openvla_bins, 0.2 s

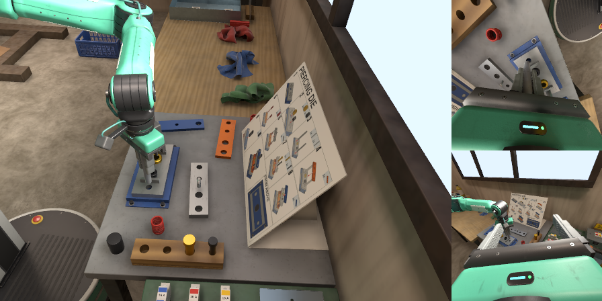R -324 11 340, 82 -23 52, 55 51 -66, 110. L -191 37 755, -5 72 69, -72 -50 47, 16. Camera 671, 5 -72 -69

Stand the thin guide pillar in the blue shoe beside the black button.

128 128 128 128 128 128 255 127 132 135 128 128 128 0
